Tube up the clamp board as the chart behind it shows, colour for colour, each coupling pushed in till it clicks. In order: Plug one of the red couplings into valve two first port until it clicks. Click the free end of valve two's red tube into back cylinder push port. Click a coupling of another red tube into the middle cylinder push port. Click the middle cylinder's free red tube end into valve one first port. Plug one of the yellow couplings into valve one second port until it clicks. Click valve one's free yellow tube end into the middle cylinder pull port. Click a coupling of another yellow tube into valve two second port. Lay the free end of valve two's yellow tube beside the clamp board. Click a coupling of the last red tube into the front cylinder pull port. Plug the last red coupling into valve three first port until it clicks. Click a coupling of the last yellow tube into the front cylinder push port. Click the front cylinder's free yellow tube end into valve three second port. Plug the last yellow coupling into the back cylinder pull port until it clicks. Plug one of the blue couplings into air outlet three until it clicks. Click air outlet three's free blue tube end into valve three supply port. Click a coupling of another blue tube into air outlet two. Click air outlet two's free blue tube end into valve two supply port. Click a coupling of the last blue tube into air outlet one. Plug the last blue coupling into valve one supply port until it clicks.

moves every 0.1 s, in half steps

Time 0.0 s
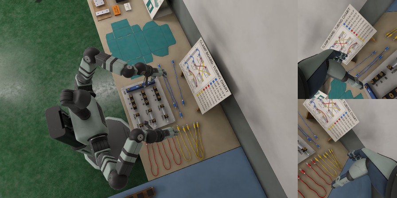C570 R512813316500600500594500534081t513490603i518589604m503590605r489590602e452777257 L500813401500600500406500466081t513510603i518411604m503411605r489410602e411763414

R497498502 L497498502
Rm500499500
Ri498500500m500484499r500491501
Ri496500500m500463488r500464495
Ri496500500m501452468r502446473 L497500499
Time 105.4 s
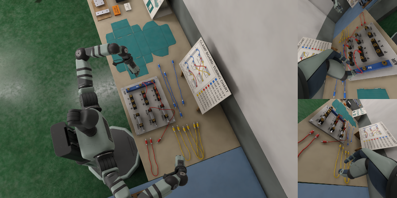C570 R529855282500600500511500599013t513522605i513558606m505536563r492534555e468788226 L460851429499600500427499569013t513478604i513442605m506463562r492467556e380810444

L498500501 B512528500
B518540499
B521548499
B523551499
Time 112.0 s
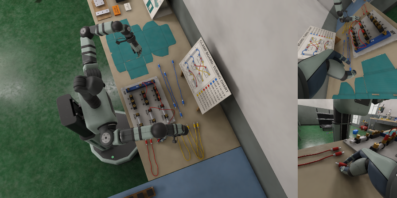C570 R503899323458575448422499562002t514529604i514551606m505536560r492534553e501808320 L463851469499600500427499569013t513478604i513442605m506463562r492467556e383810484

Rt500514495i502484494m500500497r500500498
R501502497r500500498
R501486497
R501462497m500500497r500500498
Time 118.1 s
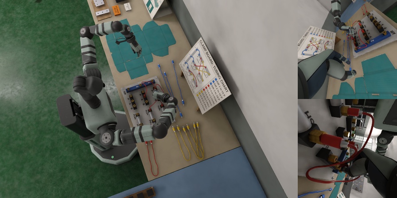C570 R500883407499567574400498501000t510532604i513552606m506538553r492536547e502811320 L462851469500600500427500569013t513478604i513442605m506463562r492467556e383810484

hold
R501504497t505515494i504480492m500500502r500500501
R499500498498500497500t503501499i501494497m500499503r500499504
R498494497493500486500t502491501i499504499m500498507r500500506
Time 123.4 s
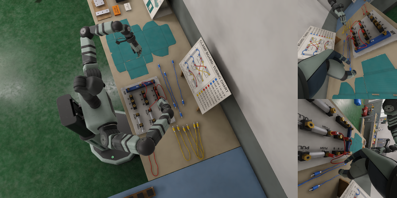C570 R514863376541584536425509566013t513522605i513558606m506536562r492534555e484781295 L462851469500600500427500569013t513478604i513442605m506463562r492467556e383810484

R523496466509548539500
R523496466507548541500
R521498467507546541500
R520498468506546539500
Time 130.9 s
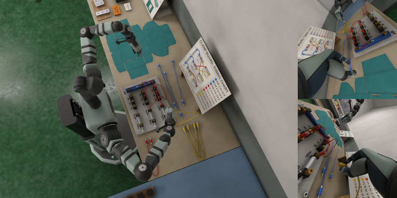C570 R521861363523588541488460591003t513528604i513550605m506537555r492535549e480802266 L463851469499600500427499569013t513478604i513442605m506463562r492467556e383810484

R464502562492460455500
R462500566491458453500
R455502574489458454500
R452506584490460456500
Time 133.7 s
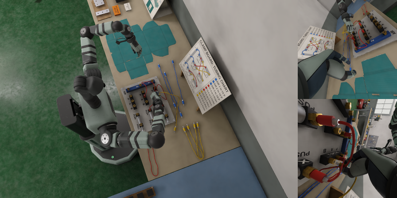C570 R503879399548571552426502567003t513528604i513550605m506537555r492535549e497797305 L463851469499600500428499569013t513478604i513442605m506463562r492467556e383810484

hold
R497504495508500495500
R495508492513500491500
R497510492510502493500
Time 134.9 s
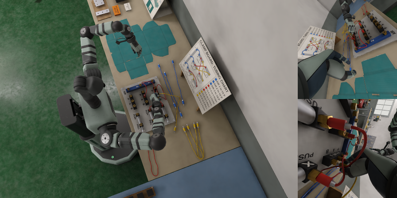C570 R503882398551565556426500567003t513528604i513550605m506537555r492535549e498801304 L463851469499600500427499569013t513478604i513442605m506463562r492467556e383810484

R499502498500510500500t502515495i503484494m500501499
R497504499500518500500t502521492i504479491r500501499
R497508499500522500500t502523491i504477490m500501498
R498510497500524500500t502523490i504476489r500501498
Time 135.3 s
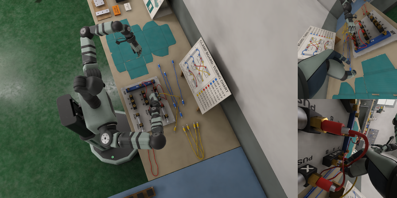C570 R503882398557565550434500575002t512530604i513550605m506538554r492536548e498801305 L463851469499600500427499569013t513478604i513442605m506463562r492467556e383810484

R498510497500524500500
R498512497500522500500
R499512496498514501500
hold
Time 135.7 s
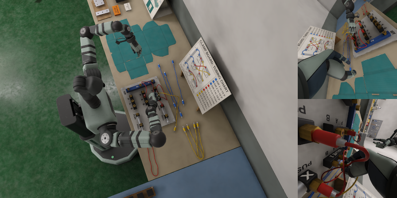C570 R502883398564565542446499584001t509531603i514551606m506538553r492536547e499802307 L462851469500600500427500569013t513478604i513442605m506463562r492467556e383810484

hold
R505510492499490498500
R505510490499478498500
R507512488497472499500
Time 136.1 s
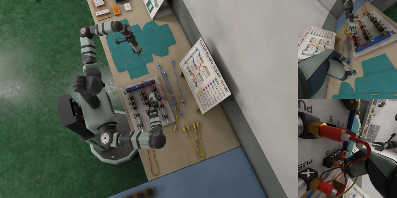C570 R502883398559565549437499578000t509532603i514551606m506538553r492536547e499802306 L462851469500600500427500569013t513478604i513442605m506463562r492467556e383810484

R508512490497474499500
R506512491497484499500
hold
hold
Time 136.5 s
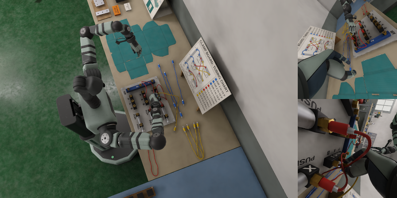C570 R502883398554565554429500571000t509532603i514551606m506538553r492536547e499803304 L462851469500600500427500569013t513478604i513442605m506463562r492467556e383810484

hold
hold
R507508493
R509506492498500501500
R512506492500496500500
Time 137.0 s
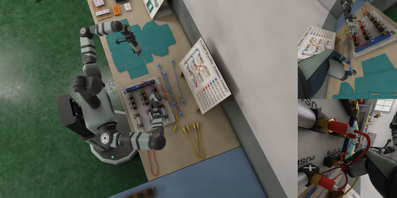C570 R502883398553565555429499570000t510532603i513551606m506538553r492536547e499803304 L462851469500600500427500569013t513478604i513442605m506463562r492467556e383810484

R512510492499490498500
R512512492497486499500
R511514491497484499500
R509514492
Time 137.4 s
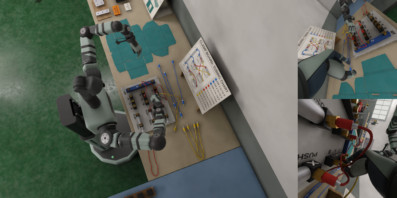C570 R503883398547565560422499563001t511532603i513552606m506538553r492536547e499803303 L462851469500600500427500569013t513478604i513442605m506463562r492467556e383810484

hold
hold
R502506496499500498500t504521491m500500499
R501500497t503514495i503481492m500500501r500499502
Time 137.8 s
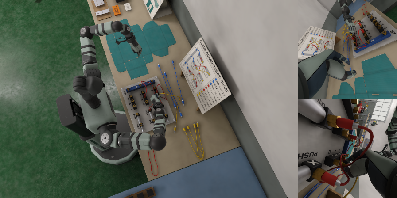C570 R503883398547564560421499562001t511531603i513551606m506538553r492536547e499803303 L462851469500600500428499569013t513478604i513442605m506463562r492467556e383810484

R499494498488500493500t502501499i501495497m500497504r500499504
R497486499473500484500t501492501i500504499m499499508r500497506e480446532
R495472503458500472500t500490501i500506500r500498506
R492462503447500466500t499490501i499506500r500499505
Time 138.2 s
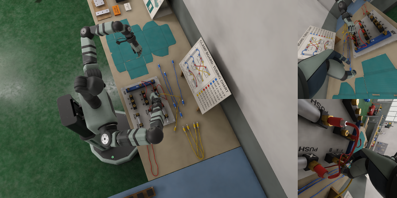C570 R503880398554569548422519560007t513526604i513555605m505536560r492534552e494792311 L463851469499600500427499569013t513478604i513442605m506463562r492467556e383810484

R493468500443500463500t500495500i499503500m500500502
R496476501447500466500t500499500m500500502
R499486498460500476500i500499500
R499494496474502486500
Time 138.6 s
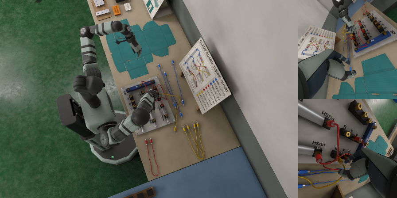C570 R503874398571567522432557546014t513521604i513558605m505537562r492534555e478775331 L462851469500600500427500569013t513478604i513442605m506463562r492467556e383810484

R499498496488500493500
R501498497
hold
hold
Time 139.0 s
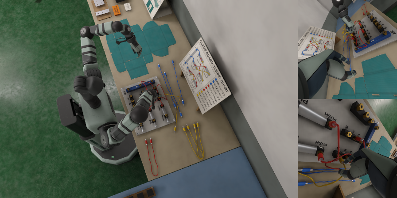C570 R503874398573566519433561543013t513521605i513557605m505537562r492534555e475774334 L463851469499600500428499569013t513478604i513442605m506463562r492467556e383810484

hold
hold
R498500497
R496500498
hold
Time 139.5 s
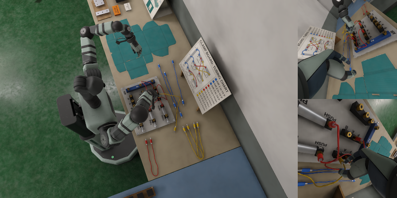C570 R503874398573566519433561543013t513521605i513557605m505537562r492534555e475774334 L463851469499600500427499569013t513478604i513442605m506463562r492467556e383810484

hold
hold
R505498497
R509498496
R508502497
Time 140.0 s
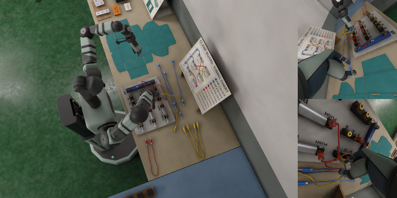C570 R504874398573566519433561543013t513521605i513557605m505537562r492534555e476774334 L463851469499600500427499569013t513478604i513442605m506463562r492467556e383810484

R502506496
R497510499
R494512502
R494514502
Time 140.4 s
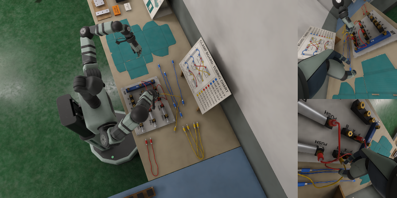C570 R504875398573566519433561543011t513521605i513553604m505537562r492534555e476775335 L462851469500600500427500569013t513478604i513442605m506463562r492467556e383810484

R496516501i499505501
R496516498i499508502
R498518497i499511503
R499518496i498514504
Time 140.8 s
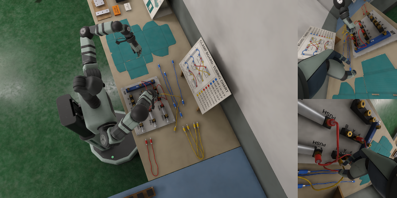C570 R503877399573566519434561543008t513521605i514546602m505537562r492534555e477776336 L462851469500600500427500569013t513478604i513442605m506463562r492467556e383810484

R501518494i498518504
R503518493i498522505
R503520493i497524505
R503522493i497527505
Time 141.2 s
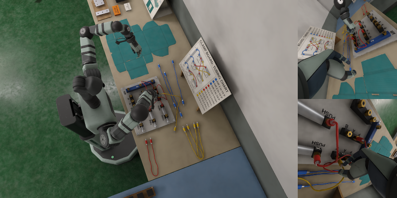C570 R502877399573565520434561543007t513521605i514545602m505537562r492534555e477776337 L462851469500600500427500569013t513478604i513442605m506463562r492467556e383810484

R505524492i497530504
R505524492i497533504
R506526491i497536503
Ri497538503
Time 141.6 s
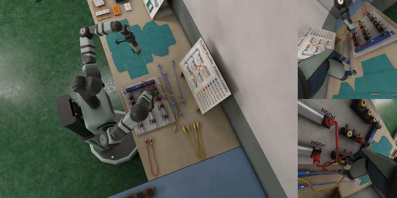C570 R502877400573565520434561543007t513521605i514545602m505537562r492534555e477777337 L462851469500600500427500569013t513478604i513442605m506463562r492467556e383810484

Ri497541502
Ri498538500
Ri498540500
R502518492i498540499 L505500497
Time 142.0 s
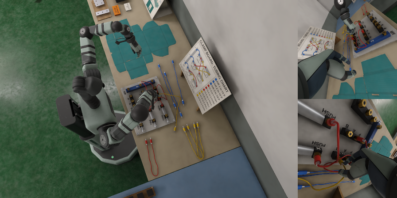C570 R503878399573565520434561544010t513521605i513550603m505537563r492534555e477777337 L462851469500600500428500569013t513478604i513442605m506463562r492467556e383810484

R494496483498500501500 L516500485501498502500
R483470470500502500500e485474467 L531500468501496502500
R481444453502506503500i500513500 L543496446501494502500
R488426431504512507500i501479502 L550494429501492502500
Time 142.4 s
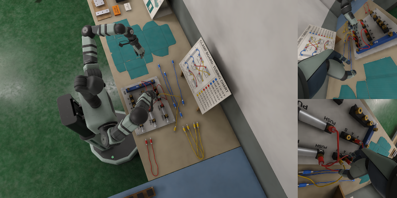C570 R501871394573566518434560545028t513521605i511587603m505537563r492534555e474772329 L469851463498600501426498567013t513478604i513442605m506463562r492467556e387806484

R504436407508524516500i501472502 L561494415502490503500
R523454392509536525500i501478500 L572496410503486505500
R531468394511546531500 L577498409503484505500
R530476404513550535500 L573500414501482504500
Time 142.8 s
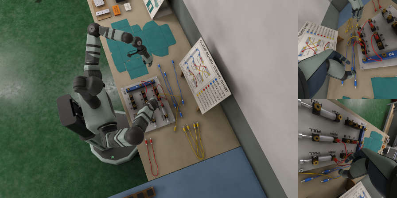C570 R503861375566575509437548562015t513521605i513560606m505537562r492534555e471768302 L481850446494600503421494561013t513478604i513442605m506463562r492467556e403795478

R524480415514552536500 L562500426499484503500
R520482420514554536500i500499500 L551498438499486503500e570480469
R521482422514554536500e491538410 L538498452499490503500e556490473
R522484424513552535500 L526498464498492501500
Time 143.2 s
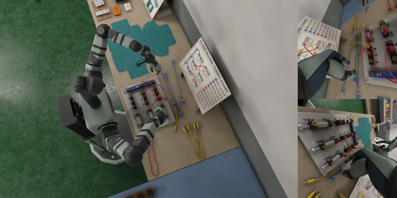C570 R508858353540592496461521590013t513521605i513558606m505537562r492534555e469775281 L495850430490600502414491551013t513478604i513442605m506463562r492467556e418789471

R526482416513554535500 L516498480
R526480411513552535500 L504498495
R526482409512544530500e484570420
R526482409510536522500e497598418 L496500501
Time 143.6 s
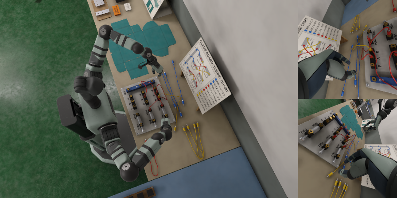C570 R512855336515599495491506599013t513521605i513558606m505537562r492534555e464787263 L498850427490600501413491549013t513478604i513442605m506463562r492467556e420789470

R525484410506528517500e502598437
R520484418504520514500e501572461
R513486436501512509500e501544480
R509488456501508504500e502522492
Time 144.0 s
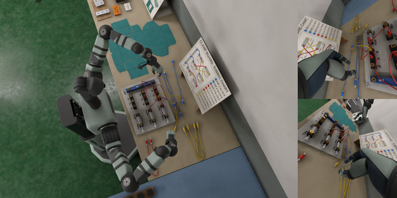C570 R517852318501600500510500600013t513521605i513558606m505537562r492534555e464804252 L498850427490600501413491549013t513478604i513442605m506463562r492467556e420789470

R505494478
hold
hold
hold
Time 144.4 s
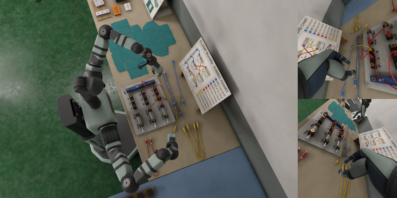C570 R518851314499600500512500599013t513521605i513558606m505537562r492534555e464805251 L498850427490600501413491549013t513478604i513442605m506463562r492467556e420789470

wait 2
R497496502 L497498502
hold
L497500502
hold
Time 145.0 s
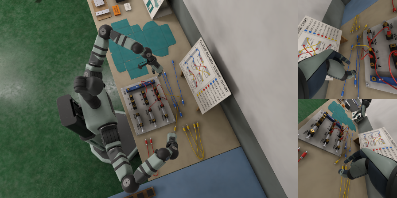C570 R518851314500600500512500599013t513521605i513558606m505537562r492534555e464805252 L498850428490600501413491549013t513478604i513442605m506463562r492467556e420789470

hold
B499499500
B494493500
B484481500
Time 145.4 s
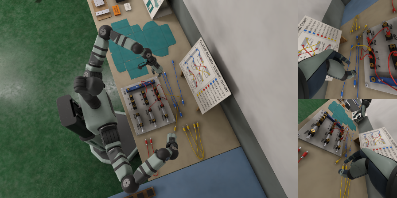C570 R518851313500600500512500599013t513521605i513558606m505537562r492534555e463805250 L497851427490600501413491549013t513478604i513442605m506463562r492467556e420789469

B475470500
B470465499
B471466499
B477473499
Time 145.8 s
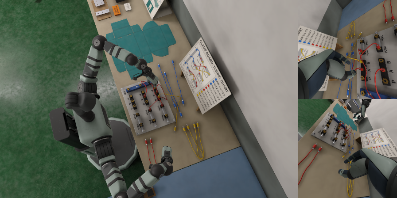C570 R509851292500600501512499599013t513521605i513558606m505537562r492534555e456805233 L489850405491600502414491550013t513478604i513442605m506463562r492467556e413789452

B488485500
hold
hold
hold
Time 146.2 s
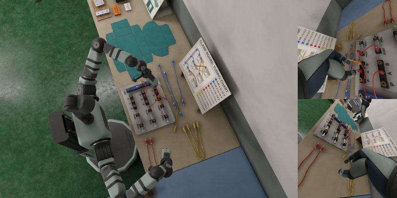C570 R509851291500600500512500599013t513521605i513558606m505537562r492534555e455804229 L489851405490600501414491549013t513478604i513442605m506463562r492467556e412789447

hold
hold
hold
R498500501
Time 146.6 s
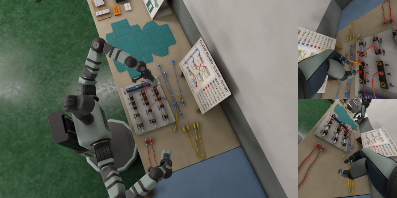C570 R509851290500600500512500599013t513521605i513558606m505537562r492534555e455805228 L489850404491600501414491550013t513478604i513442605m506463562r492467556e412789447

hold
hold
L501498497
L513498480498496501500
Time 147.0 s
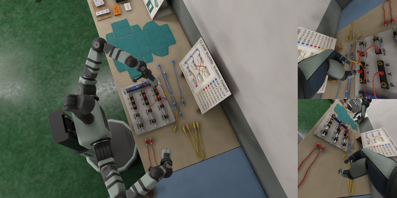C570 R509851291500600500512500599013t513521605i513558606m505537562r492534555e455805228 L490850404490600501413491549013t513478604i513442605m506463562r492467556e412789447

L531498460496492501500
L552498440489490502500
L565498424483488504500
L573502414474488505500
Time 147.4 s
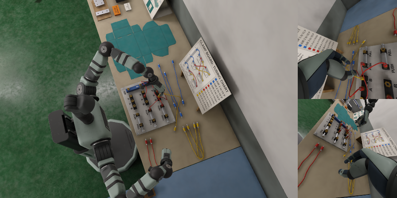C570 R509851291500600500512500599013t513521605i513558606m505537562r492534555e455805228 L502850389488599490410493543013t513478604i513442605m506463562r492467556e424788439

L577506409467488505500
L576524412460488505500
L574546416458488506500e576582470
L564572430461488509500
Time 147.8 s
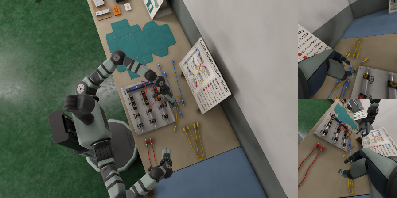C570 R509851291500600500512500599013t513521605i513558606m505537562r492534555e455805228 L519857369484591461407499536013t513478604i513442605m506463562r492467556e440799431

L555594438463490510500
L546602446469490508500
L539602450476492506500
L533594459482494505500
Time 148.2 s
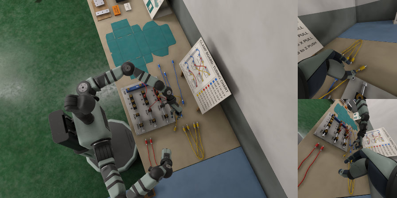C570 R509851291500600500512500599013t513521605i513558606m505537562r492534555e455805228 L530879356481579441405500531013t513478604i513442605m506463562r492467556e452821423

L525578469488496503500
L512560482493498500500
L502544492497498499500
L499522498
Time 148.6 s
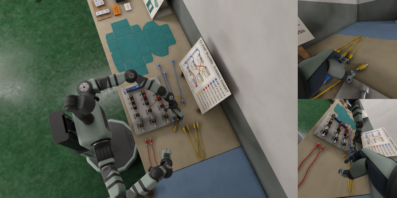C570 R509851291500600500512500599013t513521605i513558606m505537562r492534555e455805228 L533891352481576438404500529013t513478604i513442605m506463562r492467556e455832416

L498506501
hold
hold
L491498482
L486500464502498499500
